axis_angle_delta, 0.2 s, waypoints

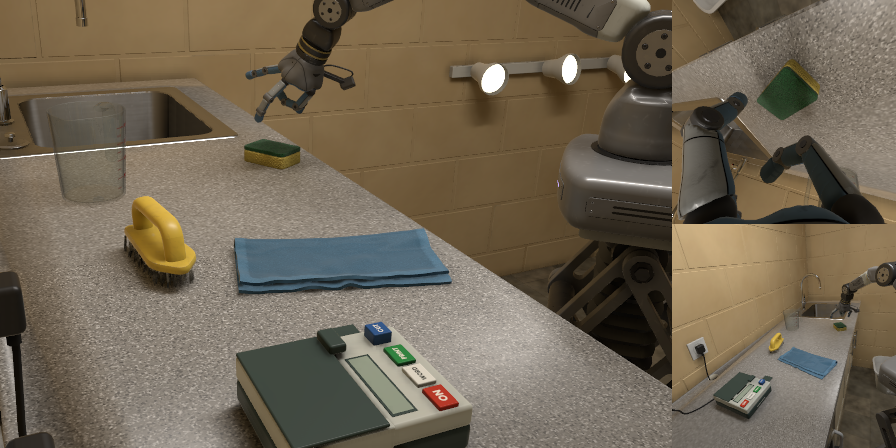R 652 -63 106, 48 -11 -87, 29 96 4, 103, tips 0 -58 123, -18 0 89, 0 58 123, -96 0 109. Camera 145 1172 428, 28 -88 -38, -95 -32 4

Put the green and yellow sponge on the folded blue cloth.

position: 0.8 -1.4 -2.6; rotation: -0.58 -0.40 0.71 4.3; gripper: 10.2; thumb: 0.0 0.1 0.0; index: 0.0 0.0 -0.5; middle: 0.0 0.0 0.0; ring: 0.0 0.0 -0.1
